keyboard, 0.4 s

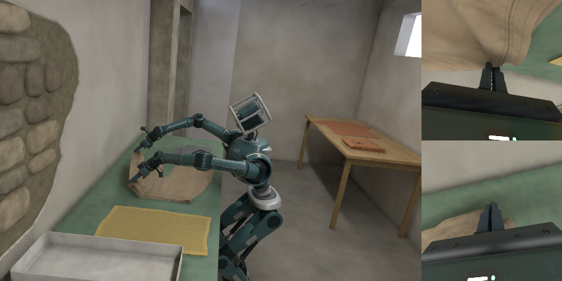R -428 754 1945, -71 71 4, 5 -1 100, 4. L -358 786 1571, -70 72 3, -2 1 -100, 4. Base. Camera 866, 3 31 95, 100 -10 0

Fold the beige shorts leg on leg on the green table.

R> d33 r30 s2 i1 q1 x4 L> d18 r18 i1 q1 x4
